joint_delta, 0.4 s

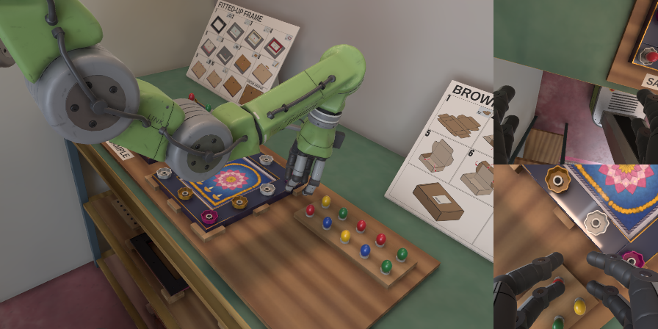R joints 8 16 23 67 125 151 68, 526 -225 89, -13 14 -98, 72 69 0, 24, tips 18 -20 146, 18 20 147, -18 20 147, -18 -21 146. L joints 46 -30 81 62 60 -147 114, 336 458 168, 0 0 -100, 17 -99 0, 126, tips 18 74 147, 18 -74 147, -18 -74 147, -18 74 147. Torso joints 794. Base. Camera -29 -627 584, 59 59 -56, 73 -68 5

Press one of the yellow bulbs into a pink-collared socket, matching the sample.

R509580438464564333448501t500499500i500501500m500501500r500501500 B500500500
